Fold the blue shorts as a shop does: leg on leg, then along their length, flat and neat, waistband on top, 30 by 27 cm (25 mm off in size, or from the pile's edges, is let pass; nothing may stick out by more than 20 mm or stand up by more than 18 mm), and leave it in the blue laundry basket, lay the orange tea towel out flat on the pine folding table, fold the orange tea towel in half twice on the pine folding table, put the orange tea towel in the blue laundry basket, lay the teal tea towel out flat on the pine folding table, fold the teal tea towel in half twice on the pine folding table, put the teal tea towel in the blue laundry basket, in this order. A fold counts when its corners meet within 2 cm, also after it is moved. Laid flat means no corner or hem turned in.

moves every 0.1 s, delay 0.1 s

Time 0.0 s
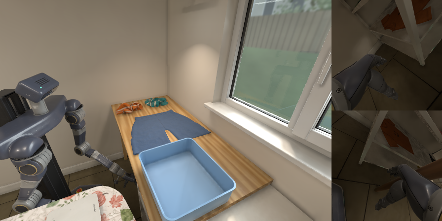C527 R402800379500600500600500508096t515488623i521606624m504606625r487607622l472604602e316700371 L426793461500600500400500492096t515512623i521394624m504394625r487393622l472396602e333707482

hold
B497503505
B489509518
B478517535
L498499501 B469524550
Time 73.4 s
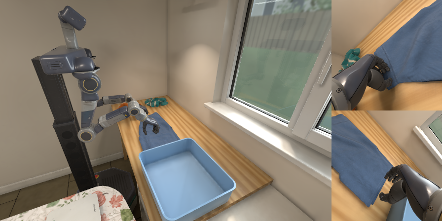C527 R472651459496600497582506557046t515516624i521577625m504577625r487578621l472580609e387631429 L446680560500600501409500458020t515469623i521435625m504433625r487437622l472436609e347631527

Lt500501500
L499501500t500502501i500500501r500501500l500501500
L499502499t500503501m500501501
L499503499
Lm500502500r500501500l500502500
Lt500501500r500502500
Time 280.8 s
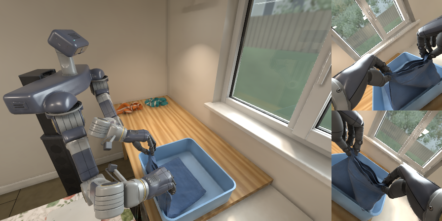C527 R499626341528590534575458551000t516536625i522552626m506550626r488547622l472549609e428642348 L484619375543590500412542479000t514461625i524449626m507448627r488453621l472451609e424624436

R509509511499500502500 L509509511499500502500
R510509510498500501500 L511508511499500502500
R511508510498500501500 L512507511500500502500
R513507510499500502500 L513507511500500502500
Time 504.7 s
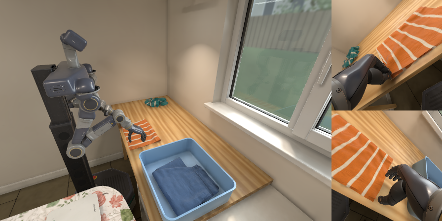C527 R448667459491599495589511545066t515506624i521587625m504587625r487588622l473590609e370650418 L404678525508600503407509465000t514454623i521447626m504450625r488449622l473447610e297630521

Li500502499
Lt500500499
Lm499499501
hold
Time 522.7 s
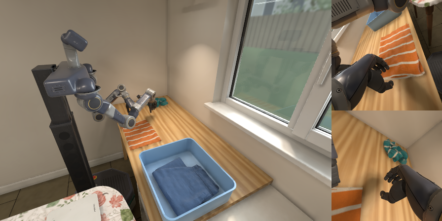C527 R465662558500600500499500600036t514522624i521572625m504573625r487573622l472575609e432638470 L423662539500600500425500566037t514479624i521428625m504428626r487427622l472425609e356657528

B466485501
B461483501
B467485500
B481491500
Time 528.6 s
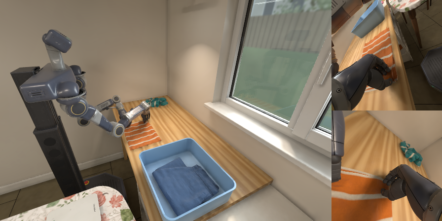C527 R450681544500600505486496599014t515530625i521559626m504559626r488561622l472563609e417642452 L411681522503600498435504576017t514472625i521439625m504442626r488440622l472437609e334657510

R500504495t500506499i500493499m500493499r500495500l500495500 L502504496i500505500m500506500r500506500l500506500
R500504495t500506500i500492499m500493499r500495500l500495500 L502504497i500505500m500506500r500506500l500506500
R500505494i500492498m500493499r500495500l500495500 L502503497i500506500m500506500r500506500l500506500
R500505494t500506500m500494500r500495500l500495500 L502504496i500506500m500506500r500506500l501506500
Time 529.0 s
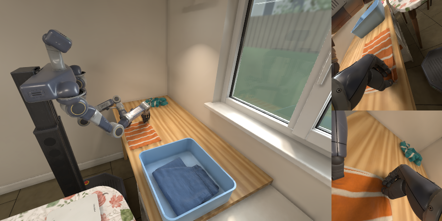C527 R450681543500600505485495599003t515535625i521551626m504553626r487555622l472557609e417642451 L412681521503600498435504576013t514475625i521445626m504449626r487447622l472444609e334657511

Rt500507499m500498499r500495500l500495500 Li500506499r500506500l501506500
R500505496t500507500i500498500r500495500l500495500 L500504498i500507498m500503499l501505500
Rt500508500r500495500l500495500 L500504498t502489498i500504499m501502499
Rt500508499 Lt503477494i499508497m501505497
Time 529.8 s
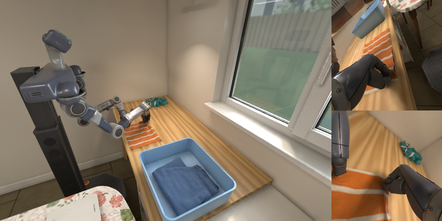C527 R451681541500600505486495599000t513543625i521549625m504550625r487547622l472549609e416643450 L413682520503600497435504576000t515458621i523456623m507455624r487453622l473451609e334657511

Rt505533485 Lt503480491i496510495
L499503499
Ri497483492m501491496
Li498514494
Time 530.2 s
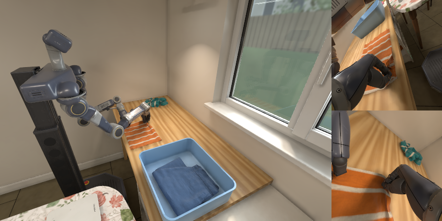C527 R451681541500600505486495599000t513546624i522548625m504549625r487547622l472549609e416643450 L413682520503600497435504576000t515459622i521453624m507455624r487453622l473451609e334657510

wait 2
Li499515493
Lt503479491
R499501499t505524489i498489495m501495497r500504500l499503501 L499501500t503484494i499510496m498502498r500497500l498497500
R499497499t503501498i499504500m500509500r499514502l498513502 L499498500t501501500i500493501m498490501r499486501l497490501
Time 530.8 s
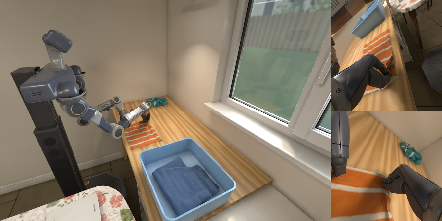C527 R451681541500600505485495599000t513546624i522549625m504549625r487548622l472549610e416643450 L413682520503600497435504576000t514459622i520453624m506455624r487452622l473450609e334657510

R499494499t502481501i501521501m500524501r499523501l499526501 L499495500t501520503i501475502m499473503r499476502l498477501
R500492500t502475501i499525500m500524500r500523500l501527499 L499493500t501526503i501472501m500469503r499475501l501474500
R500492499499500500500t502477501i499518500m500517500r501515499l502518498 L499492499i501477500m499479500r501485499
R499492499t500483499i499512499m500509499r501509499 L499492499501500501500t500510500i500489499m499490498r501493498l502491499
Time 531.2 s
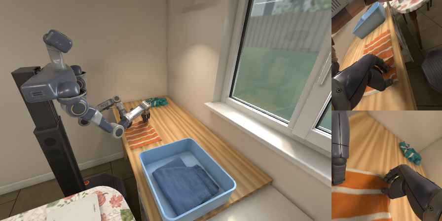C527 R451679541500600504485496599028t515529625i522570626m504572626r487571623l471575610e417643450 L413679521503600497435504576034t515478625i521429626m505428627r486428624l471427610e335657511

R500492500499500500500m500504500r500505499l501503499 L499492500r501496498l501496499
R500492500 L499492500501500501500r500497499
R500492500499500500500i500501500r500502500 L499492501501500501500r500498500
R500492500498500500500 L498492501
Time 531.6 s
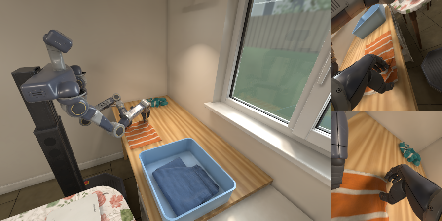C527 R451675542500600502486498599046t515517624i521578625m504577625r487577621l472580609e418641452 L412676521501600499435502576046t515483624i521423625m504423625r487423621l473420609e337657512

R500492501 L498492501501500501500
R501493501499500499500 L498493501
R500495500 L498495500501500500500
hold
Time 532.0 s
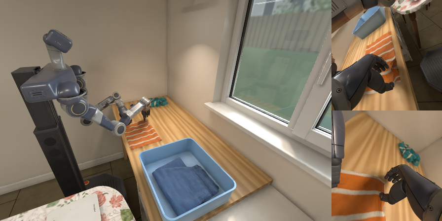C527 R451673542500600500486500599046t515516624i521577625m504577625r487578622l472580609e419640453 L412673522500600500435500576046t515483624i521423625m504423625r487422622l473420609e339657512

hold
R500499499
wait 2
L500499498t500501500i500499500r500499500
L501499494500502500500t500509500i500491500m500491500r500491500l500491500
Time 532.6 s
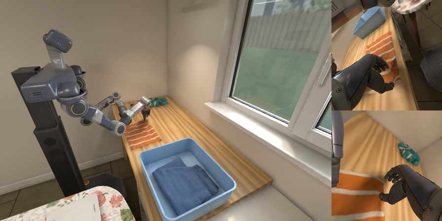C527 R452673542500600500485500599046t515516624i521577625m504577625r487578622l472580609e419640453 L412673522500600500435500576046t515484624i521423625m504423625r487422622l473420609e339657512

L501500489500505500500t500511500i500489500m500489500r500489500l500490500
L502500487500506500500
L502500487501505500500
L501500488501505501500l500499500
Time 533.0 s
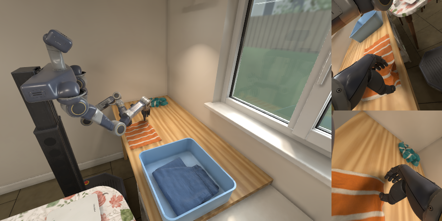C527 R452672542500600500485500599046t515516624i521577625m504577625r487578622l472580609e419640453 L413673517500600500440500580066t515494624i521412625m504412625r487412622l472410609e339657512

L501500490500505501500
L501499491500506500500
L501499492500506499500
L501500495500505500500
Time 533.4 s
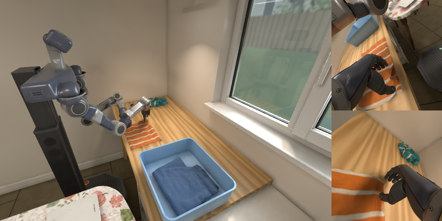C527 R452673542500600500485500599046t515516624i521577625m504577625r487578622l472580609e419640453 L413673513500600501448499585068t515495624i521412625m504412625r487411622l472410609e341657513

L500500497500505500500
L499501498
L499503498500501500500
L500505499
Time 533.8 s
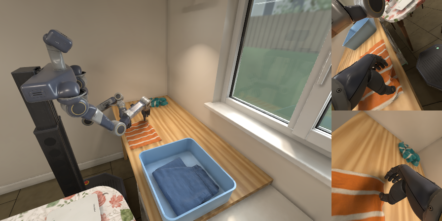C527 R452673542500600500485500599046t515516624i521577625m504577625r487578622l472580609e419640453 L413673512500600501452499588068t515495624i521412625m504412625r487411622l472410609e342657513

L500507499
L499509499
L499510499
L499510499
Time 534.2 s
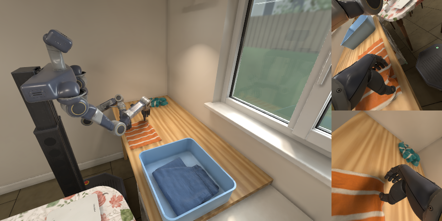C527 R452673542500600500485500599046t515516624i521577625m504577625r487578622l472580609e419640453 L413677512500600501452499588068t515495624i521412625m504412625r487411622l472410609e340657513

L499510499
L499507500
hold
hold
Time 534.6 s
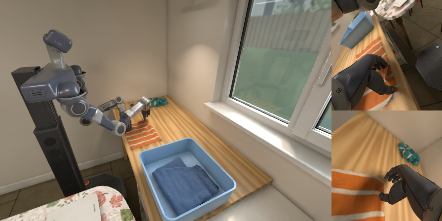C527 R452673542500600500485500599046t515516624i521577625m504577625r487578622l472580609e419640453 L413680512500600501452499588068t515495624i521412625m504412625r487411622l472410609e338657512

L500499499
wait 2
L500500499
L500502499
L499503499
L499503499
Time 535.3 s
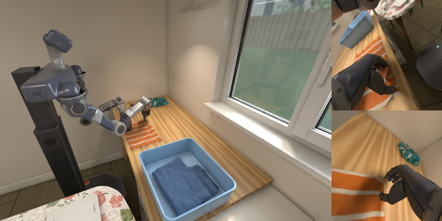C527 R452673542500600500485500599046t515516624i521577625m504577625r487578622l472580609e419640453 L414681512500600501452499588068t515495624i521412625m504412625r487411622l472410609e338657513

L499503499
hold
hold
hold
hold
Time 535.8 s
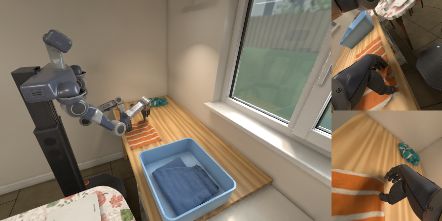C527 R451673542500600500485500599046t515516624i521577625m504577625r487578622l472580609e419640453 L414681512500600500452500588068t515495624i521412625m504412625r487411622l472410609e338657512

hold
Lm500499501
Lt501500500i501499500
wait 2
L498503500t500508500i500490500m500489500r500492500l500492497
L498502501t501516499i500481498m499480499r500489500l500487494
L497502502t501518497i500481497m499478499r500489500
L497502502t501515496i500488497m499482499r500492500
L498502502i500499501m500489499r500495500
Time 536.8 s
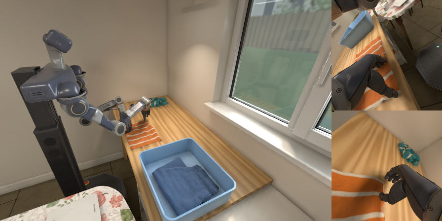C527 R451673542500600500485500599046t515516624i521577625m504577625r487578622l472580609e419640453 L413682513500600500452500588096t516513622i521392623m503391625r487399622l473400604e338657512

L498502502t499499501i500504502l499498499
L497501502t499494503m501500500
L497502502i500505502m500503501
L497502503i500504501m500505501
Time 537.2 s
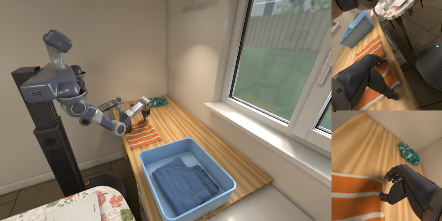C527 R452672542500600500485500599046t515516624i521577625m504577625r487578622l472580609e419640453 L412682514500600500452500588096t515512623i521394624m504387624r487396622l472398604e338657512

L497503503i500505501m500507501
L497503503m500508501
Li500505502m500509502
L498503501m500509502
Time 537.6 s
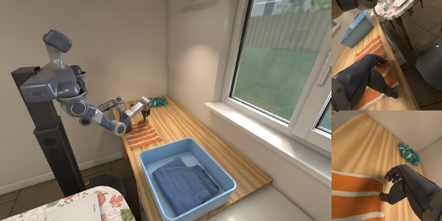C527 R451672542500600500485500599046t515516624i521577625m504577625r487578622l472580609e419640453 L412682515501600500452501588096t515510624i521396624m504391624r487396622l472398604e337657512

L498504501m500509502
Lm500509501
Lm500509501
Li499503501m500509501
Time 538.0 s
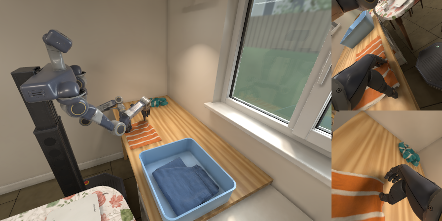C527 R451672542500600500485500599046t515516624i521577625m504577625r487578622l472580609e419640453 L412682515501600499452501588096t515510624i521397625m504395625r487396622l472398604e337657512

L498504501
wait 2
Lm501507502
L498502501t500491501i500507501m500512501r500508500l500507503
L498499501t500487500i500510500m500514500r500511500l500510505
L498496501t500488500i500510500m500512500r500511500l500511504
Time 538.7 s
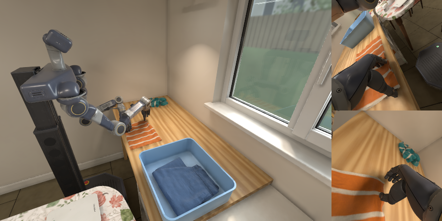C527 R451673542500600500485500599046t515516624i521577625m504577625r487578622l472580609e419640453 L412681515501600499452501588088t515505625i521401626m504402625r487401622l472403606e338657512

L499494500t500491499i500509499m500512500r500511500l500512502
L499492499t500488500i500510500m500512500r500511500l500507501
R499499498 L499492499t500493500i500511500m500511500r500511500l500506500
L499493499t500495500i500510500m500505500r500505500l500504500
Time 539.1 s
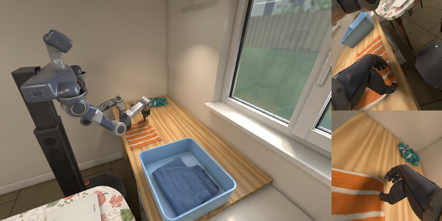C527 R451672542500600500485500599046t515516624i521577625m504577625r487578622l472580609e419640453 L411679516500600501452499588056t515489624i521416626m504420625r487417622l472416609e339657512

L500494499t500497500i500504500m500502500r500505500
R500500499500499500500 L500495499t500496500i500503500m500501500
R500500498500498500500 L499496499500498500500t500496500i500503500r500507500l500504500
R500500498500497500500 L499496499500497500500t500486498i500509499m500505499r500507500l500506500
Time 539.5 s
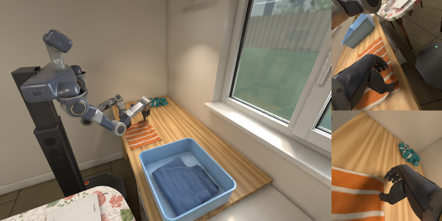C527 R452673542500600500484500599046t515516624i521577625m504577625r487578622l472580609e419640453 L412676516500600501451499587048t515485624i520422626m504422625r487422622l472421609e340657513

R499500498500497500500 L499497499500497500500t500497500i500502500m500501500r500504500l500503500
R499500499500498500500 L499497499t500502500i501498500m500499500r500497500l500497500
R500500499501497500500 L499497500499498499500
R500500499501497500500 L500497500499497499500
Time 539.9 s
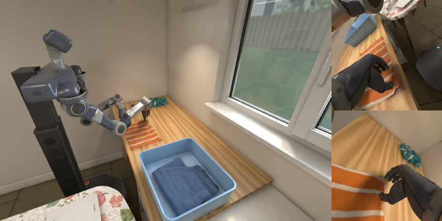C527 R452673541500600501480499598046t515516624i521577625m504577625r487578622l472580609e420639453 L411675516500600500448500585045t515483624i521423625m504423625r487423622l472421609e339657512

R499500498500498500500 L499498500500497500500i500499500
R499501498500497500500 L499498499500497500500
R499501499500497500500 L499498499500497500500
R499502499500498500500 L499500501500498500500
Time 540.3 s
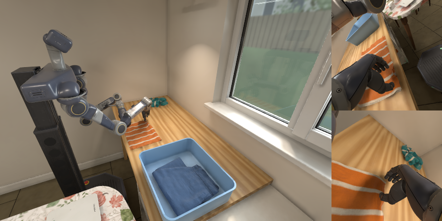C527 R452673541500600501476499597046t515516624i521577625m504577625r487578622l472580609e420639454 L411674516500600500444500583047t515484624i521423625m504422625r487422622l472420609e338657512

R499503499 L498502502
R499503499 L498503502
hold
hold
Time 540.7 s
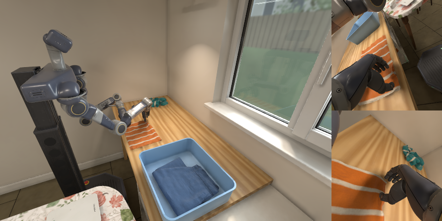C527 R452675541500600501475499597046t515516624i521577625m504577625r487578622l472580609e420639453 L411675517500600499443501582047t515484624i521423625m504422625r487422622l472420609e338657512

hold
R500505499 L500505500
R500511499 L500510501
R500513498 L500512501
R500512499 L500511501
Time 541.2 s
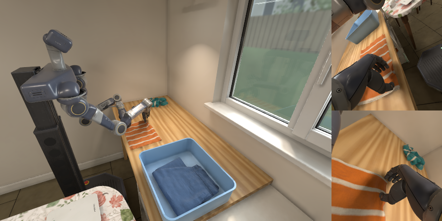C527 R452677541500600501475499597046t515516624i521577625m504577625r487578622l472580609e420639453 L411678517500600499443501582047t515484624i521423625m504422625r487422622l472420609e337657512

R500507499 L500506501
L499502500
hold
hold
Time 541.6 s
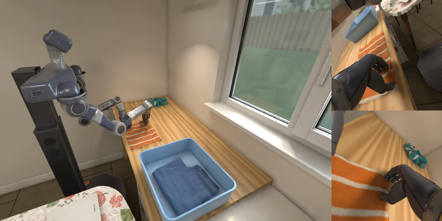C527 R452681541500600501475499597046t515516624i521577625m504577625r487578622l472580609e420640453 L411681518500600499443501582047t515484624i521423625m504422625r487422622l472420609e336657511

hold
R499501499 L500501499
R499503499 L500502499
R500505499 L499503499
R500505499 L499503499
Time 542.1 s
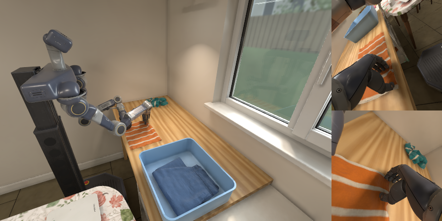C527 R452681541500600501475499597046t515516624i521577625m504577625r487578622l472580609e419640453 L411681518500600499443501582047t515484624i521423625m504422625r487422622l472420609e335657511

R500506499i500501500m500501500 L499504499i500499500
Rt500500501
L500503500
Rt499500501i499501500
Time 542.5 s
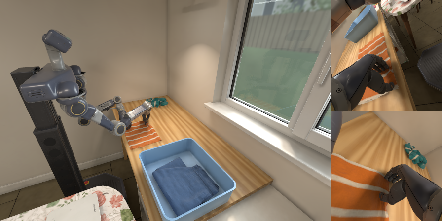C527 R452681541500600501475499597047t516516624i521577625m504577625r487578622l472580609e420639453 L411681517501600500443501582047t515485624i521423625m504422625r487422622l472420609e335657511

R499506498 Lt500499501i500498500
hold
Ri500501500
hold
hold
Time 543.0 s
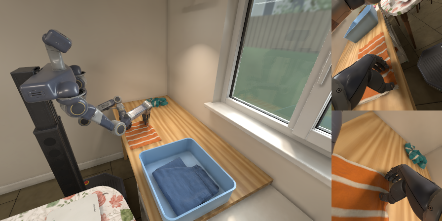C527 R452681541500600501475499597047t516516625i521578625m504578625r487578622l472580609e420639453 L411681517500600500443500582047t515484625i521422625m504422625r487422622l472420609e336657511

Rt499505499i500496500m500495500r500495500l500494500 L499503500t500494499i500504500m500505500r500506500l500505500
R499505498
Rt499505500i500496500r500495500l500494500 Li500504500r500506500
Rt500504500i500496500m500495500r500494500l500494500 L499502500t500496500i500504500m500505500r500506500l500505500
R499505498t500504500i500496500m500495500r500494500l500494500 L499502500t500496500i500504500r500506500l500505500
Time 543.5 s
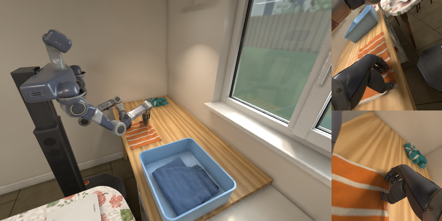C527 R452681541500600501475499597041t515518624i521575625m504573625r487573622l472574609e420639453 L411681517500600500443500582040t515481624i521425625m504427625r487429622l472425609e336657511

Rt500505500i500496500m500495500r500494500l500495500 Li500504500m500505500r500506500l500505500
Ri500496500m500495500r500494500l500495500 Lt500496500i500504500m500505500r500506500l500505500
Rt500506500i500496500m500495500r500494500l500495500 Lt500496500i500504500r500506500l500505500
Rt500506500i500496500m500495500r500494500l500495500 L500503500t500495500i500505500m500505500r500506500l501506500
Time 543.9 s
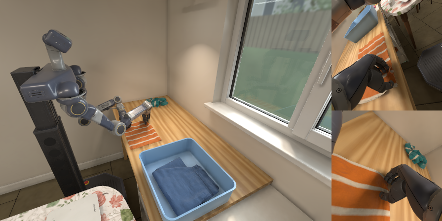C527 R452681541500600501475499597035t515519625i521571625m504567625r487565622l472567609e420639453 L411681518500600500443500582034t515479624i521428625m504433625r487436622l472432609e336657511

Rt500507500i500495500m500495500r500494500l500495500 Lt500495500i500505500m500505500r500506500l501506500
Rt500507500i500495500m500495500r500494500l500495500 Lt500494500i500505500m500505500r500506500l500506500
Rt500503499i500495500m500495500r500494500l500495500 L499503500t500494500i500506500m500505500r500506499l500505500
Ri500495500m500495500r500494500l500495500 Lt500493500i500506500m500505500r500506499l500505500
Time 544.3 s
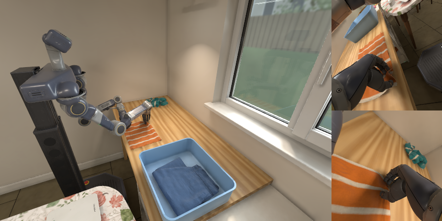C527 R452681541500600501475499597028t515522625i521566625m504562625r487558622l472561609e420639453 L411681517500600500443501582027t515477625i521431626m504438625r487443622l473438609e336657511

Ri500495500m500495500r500494500l501495500 Lt501493500i500506500m500505500r500506500l500506500
R499505498i500495500m500495500r500494500l501495500 Lt501492500i500507500m500505500r500505500l500506500
Rt500501500i500495500m500495500r500494499l500495500 Lt501492499i500507499m500505500r500505500l500506500
Ri500495500m500495500l500495500 Lt500491499i500508499m500505500l500506500
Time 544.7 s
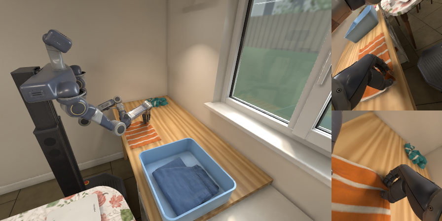C527 R452681542500600501475499597021t515522624i521560625m504556625r487550622l473554609e420639453 L411681518500600500443501582016t515471625i521437626m504444625r487450622l472446610e336657511

R499506497i500495500m500495500l500495500 L499503499t500491499i500508499m500505500
Ri500495500m500495500r500499500 Lt500497500m500505500
Ri500494500m500495500 Li500507500m500505500
Ri500494500m500495500 Li500507500m500505500
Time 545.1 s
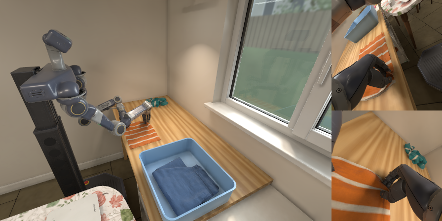C527 R452681542500600502475498597016t515522624i521554626m504551626r487547621l472549609e419640453 L411681517501600499443501582005t514466625i521443626m504450626r487453622l472451610e336657511

Ri501494499 L499504500i500508499
Rt500511499m500497499 Lt501490498m500502499
Rt501523495i499491496m500495497 Lt503478493i499511495m501505497
Rt503534490i498485494m501492496 Lt504468488i498516493m501507496
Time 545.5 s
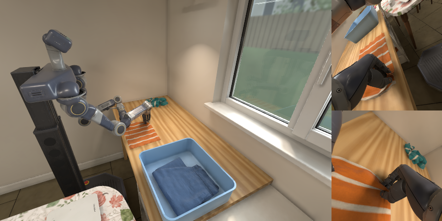C527 R452681541500600501475499597010t515523624i522549625m504547625r487547621l472549609e419640453 L412681517501600500443501582002t514467625i522448626m504452626r487453622l472451609e336657511

Rt504535488i498483492m501492495 Lt505466485i498518492m501509495
Rm501492496
Ri500485493
Rt505529488
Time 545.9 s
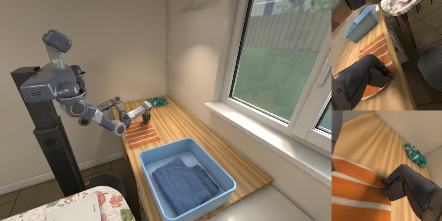C527 R452682541500600501475499597000t514532624i520547624m503546625r487547621l472549609e419640453 L411681517501600500443501582000t512464625i518449625m503451626r487453622l472451609e336657511

Ri499484492
Rt505530488 L499504501i502518492
hold
hold
Rt504530488 L499505500
R499505499
Lm502511495
hold
hold
L499504501
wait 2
